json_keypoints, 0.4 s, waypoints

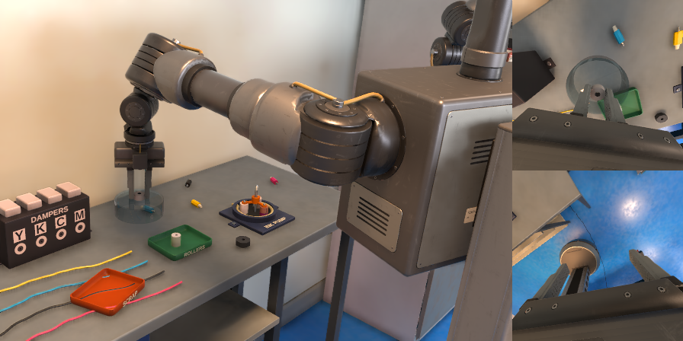R 426 -352 249, 0 0 -100, 0 -100 0, 110. L 661 329 100, 0 0 -100, -31 -95 0, 25. Base. Camera -562 768 700, 79 -49 -38, -50 -86 8
{"right": {"points": [426.1, -351.6, 369.3, 426.2, -286.6, 249.3, 426.2, -416.6, 249.3]}, "left": {"points": [661.9, 328.9, 219.6, 654.4, 307.8, 99.6, 668.4, 350.3, 99.6]}, "base": [0.0, 0.0, 0.000]}

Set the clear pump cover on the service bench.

{"right": {"points": [426.3, -352.2, 368.7, 426.3, -287.2, 248.7, 426.3, -417.2, 248.7]}, "left": {"points": [661.9, 331.6, 173.5, 655.8, 313.4, 53.5, 668.1, 350.8, 53.6]}}
